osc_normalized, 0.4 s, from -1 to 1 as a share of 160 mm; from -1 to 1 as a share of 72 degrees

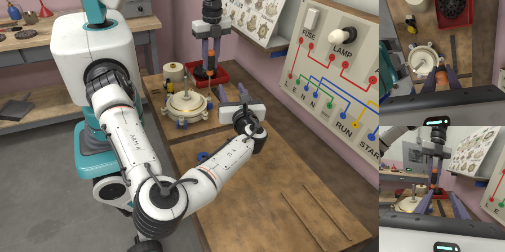R 426 -175 208, 28 96 -6, 96 -28 1, 56. L 425 -10 214, 0 0 -100, 100 -2 0, 29. Base. Camera 68 -761 649, 25 70 -67, 94 -35 -2

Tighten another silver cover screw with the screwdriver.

[0.000, 0.000, 0.000, 0.000, 0.000, 0.000, 0.13, -0.004, 0.003, -0.051, -0.004, -0.004, -0.224, 1.00, 0.000, 0.000, 0.000]
